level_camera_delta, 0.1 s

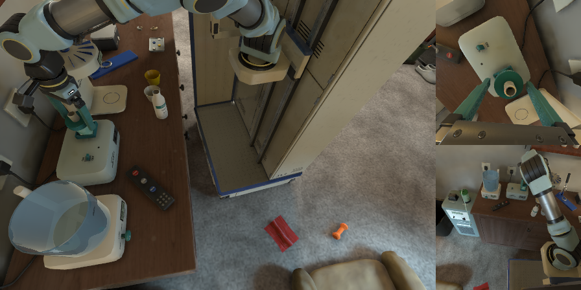R -380 491 385, -10 99 -2, -92 -8 38, 80. Camera 627, 4 84 54, 100 -5 0

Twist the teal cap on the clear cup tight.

R506461502498500511500
